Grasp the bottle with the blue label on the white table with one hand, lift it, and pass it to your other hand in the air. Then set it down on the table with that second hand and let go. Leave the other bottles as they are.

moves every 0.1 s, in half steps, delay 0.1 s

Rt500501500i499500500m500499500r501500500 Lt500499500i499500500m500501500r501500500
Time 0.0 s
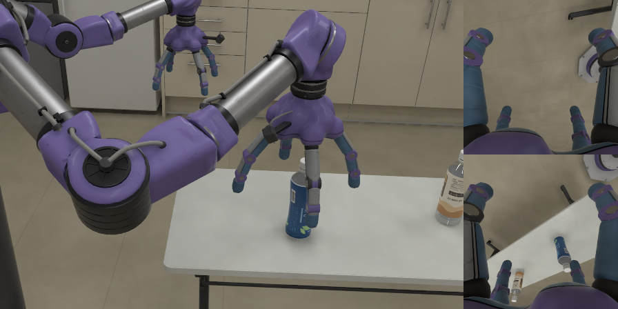C531 R536641460500600500487500599195t500390679i609500679m500609679r391500679 L469676662500600500558500418196t500610679i610500679m500390679r390500679

R501502504t500512500i488500500m500488500r512500500 L502500498500500498500t500488500i488500500m500512500r512500500
R504502509502500498500 L503500493497502494500i488500500m500512500r512500500
R505504515t500510500i489500500m500489500r511500500 L506500491496502491500t500489500i489500500m500511500r511500500
R505506517504500497500t500506499i490500499m500490499r510500499 L510500488494502489500t500494500i489500500m500511500r511500500
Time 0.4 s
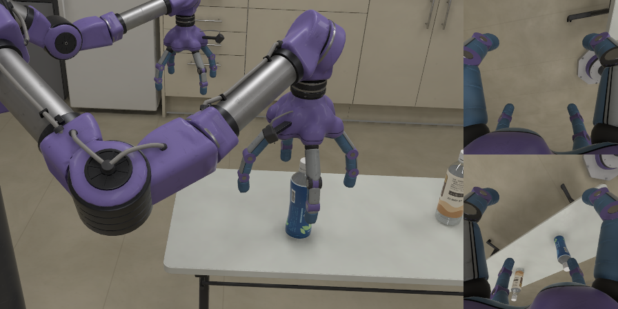C531 R537641462501600501487499599175t500402679i597500679m500597679r403500679 L470676661504600499557497418176t500598679i598500679m500402679r402500679

R506508523504500497500t500505500i489500500m500489500r511500500 L511502484494504487500t500495500i489500500m500511500r511500500
R507508527504500497500t500505500i489500500m500489500r511500500 L511502480493504483500t500495500i489500500m500511500r511500500
R508508531503500495500t500507500i488500500m500488500r512500500 L513502479491504481500t500494500i489500500m500511500r511500500
R508510531503498495500t500508500i489500500m500489500r511500500 L514502477490504479500t500493500i489500500m500511500r511500500
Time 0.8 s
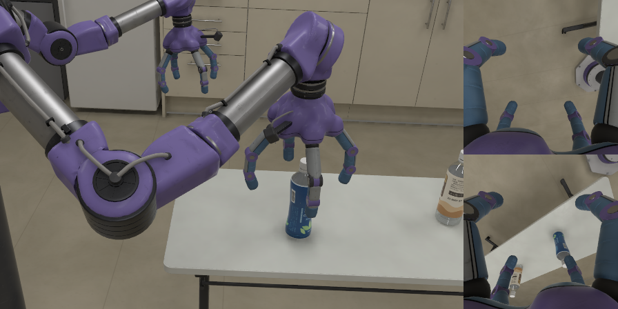C531 R538643468503600504487497599156t500409679i584500679m500584679r416500679 L473676656515599493554486417156t500591679i585500679m500415679r415500679

R508510533503498495500t500509500i489500500m500489500r511500500 L514500475490504479500t500492500i489500500m500511500r511500500
R508510533504498497500t500509500i488500500m500488500r512500500 L514502473490506479500t500491500i490500500m500510500r510500500
R508510535504498497500t500509500i488500500m500488500r512500500 L516502475490506477500t500491500i495500500m500505500r505500500
R510510535501498496500t500509500i488500500m500488500r512500500 L515502473490504477500t500491500i496500500m500504500r504500500
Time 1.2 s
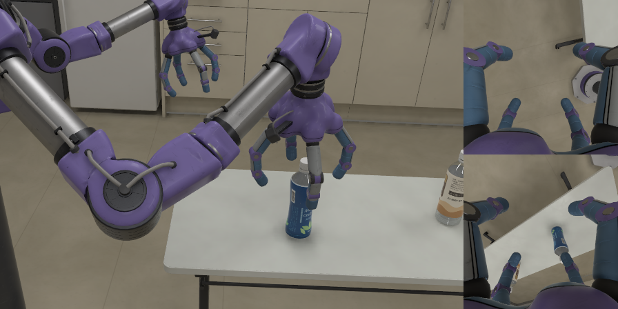C531 R540645475505600507485494599130t500420679i570500679m500570679r430500679 L477676651530594486547472416134t500580679i573500679m500427679r427500679

R510508535501500496500t500509500i488500500m500488500r512500500 L514502473490504477500t500496500i499500500m500501500r501500500
R510508535503500495500t500509500i488500500m500488500r512500500 L514500473490504479500t500496500i487500499m500513499r513500499
R510510533t500511500i488500500m500488500r512500500 L514500473490506479500t500497500i499500500m500501500r501500500
R510508535502500498500t500512500i488500500m500488500r512500500 L514500473490506477500t500491499i489500499m500511499r511500499
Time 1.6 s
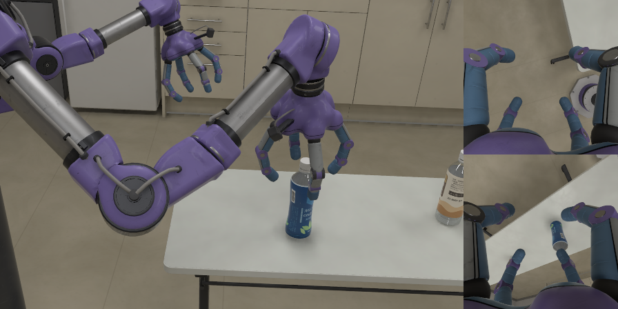C531 R542647482508599508484493599105t500432679i557500679m500557679r443500679 L481676644544587478539460417121t500574679i566500679m500434679r434500679

R510508535502500498500t500512500i487500500m500487500r513500500 L514500473490504477500t500497500i506500500m500494500r494500500
R510508535502500498500t500512500i487500500m500487500r513500500 L513500471490504479500
R510508535t500512500i488500500m500488500r512500500 L513498471490504479500
R512508534502500498500t500512500i494500500m500494500r506500500 L513500471490506477500
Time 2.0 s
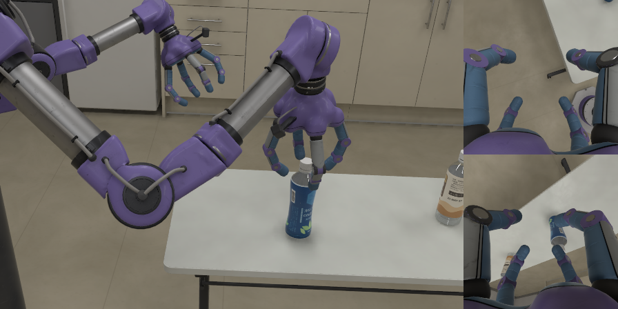C531 R545649490508599509484492598075t500447679i542500679m500542679r458500679 L484675638556578471529449419122t500571679i571500679m500429679r429500679

R510506535t500512500i496500500m500496500r504500500 L511498472490506477500t500501500
R510508533t500505499i498500499m500498499r502500499 L511498472490504477500
R510508535500502500500t500507497i487500495m500487495r513500495 L514498473490504477500
R510508535t500505500i499500500m500499500r501500500 L511500472490504479500
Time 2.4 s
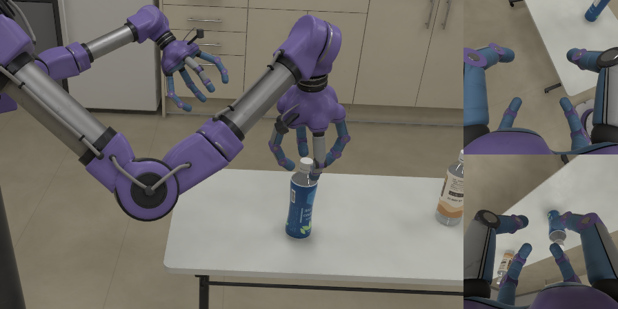C531 R547650496509599510484491598061t500457679i538500679m500538679r462500679 L487675632565567464518440422124t500572679i572500679m500428679r428500679

R510506535500502500500t500507498i491500497m500491497r509500497 L513500471490504479500
R510508535t500513496i484500493m500484493r516500493 L511500472490504477500
R510508535498502500500t500498501i503500501m500503501r497500501 L512500474490504477500
R508510535t500497502i509500503m500509503r491500503 L511500472488504480500
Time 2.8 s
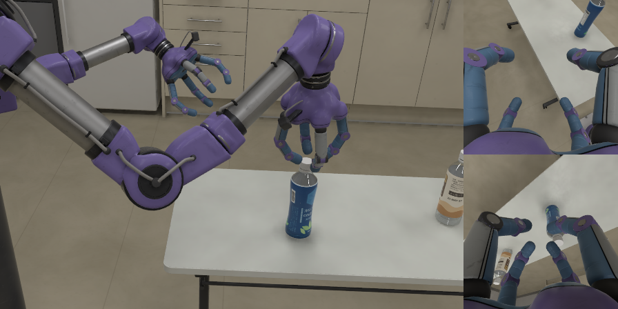C531 R549652505508599509486492599036t500468675i524500673m500524673r476500673 L490674625574551457504433426124t500572679i572500679m500428679r428500679

R506508535498500500500t500494504 L513500471488504480500
R506508535498500502500 L513500471490504477500
R506508535498502502500i503500501m500503501r497500501 L513502471490504477500
R504510536496502503500 L513500469490504477500
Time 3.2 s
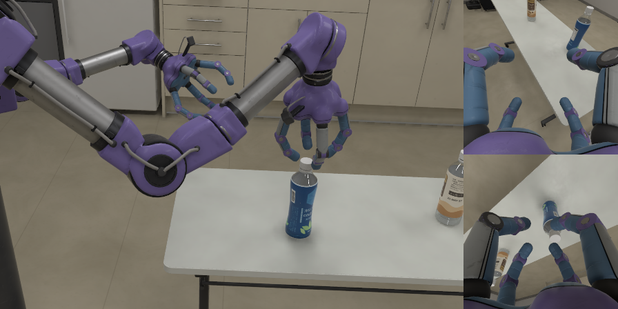C531 R551654513506599508487493599055t500462679i537500678m500537678r463500678 L493673619580536452491427432124t500572679i572500679m500428679r428500679

R504508536496500503500 L515500469490504479500
R504508536496500503500 L515500469490502479500
R502508534496500503500 L513500469490502479500
R502510532494500503500 L511500472490504479500
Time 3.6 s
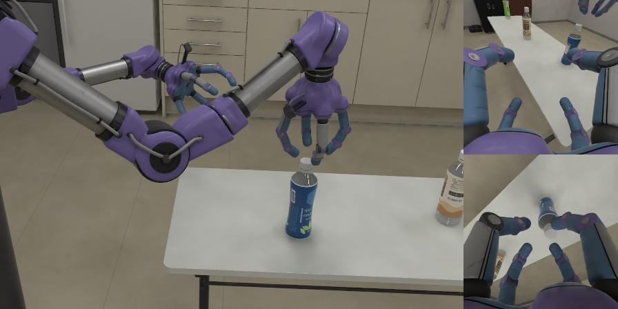C531 R552656520503600505487495599056t500462679i538500679m500538679r462500679 L497673612583519448478425437124t500572679i572500679m500428679r428500679

R501508530 L512500474491502483500
R501508526496500503500 L512498476493502485500
R500504522496500503500 L508498478494502487500
R500504520496500501500 L507498482494502489500
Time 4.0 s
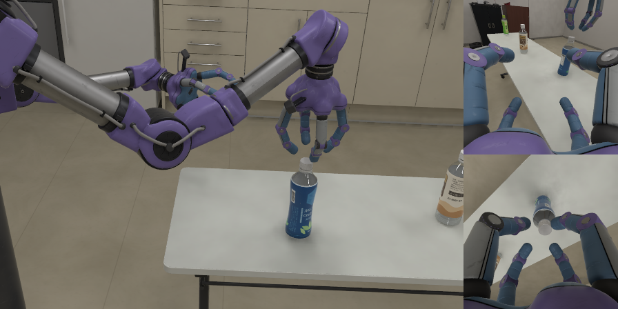C531 R552658526501600502487498599056t500462679i538500679m500538679r462500679 L499672606584506446468425442124t500572679i572500679m500428679r428500679

R499504516496500501500 L505498485496500491500
R498504513 L506496487497500492500
R499502508 L505500491497500494500
hold
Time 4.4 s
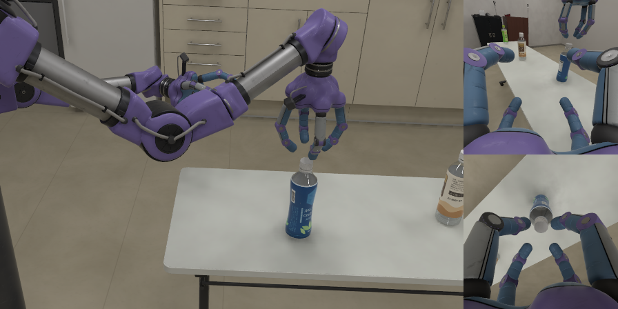C531 R551659529500600500487500599056t500462679i538500679m500538679r462500679 L500671604584500445463425444124t500572679i572500679m500428679r428500679

hold
R500504500
R500522500
R500542500t500506499i495500500m500495500r505500500
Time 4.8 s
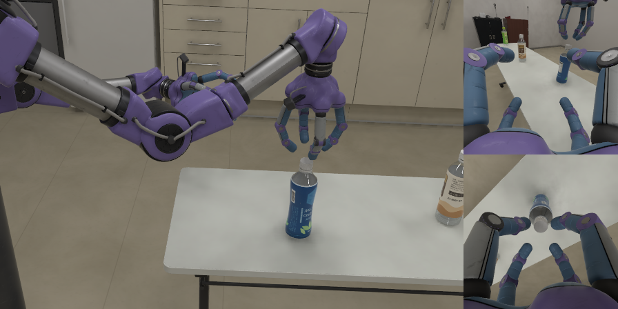C531 R552660529500600500487500599056t500462679i538500679m500538679r462500679 L500671604584499445463426444124t500572679i572500679m500428679r428500679

R500558500
R500560500t500505500m500495500
R500550500t500501500i498500499m500498499r502500499
R500536500t500505498i491500497m500492497r509500497
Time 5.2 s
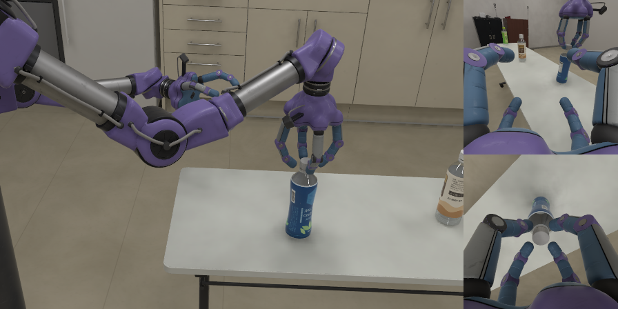C531 R552672529500600500487500599045t500468679i533500679m500533679r467500679 L500671604584500445463426444124t500572679i572500679m500428679r428500679

R500516500t500503499i496500499m500496499r504500499
Rt500506498i491500497m500491497r509500497
R500500500t500497502i503500502m500503502r497500502
Rt500502502i499500502m500499502r501500502
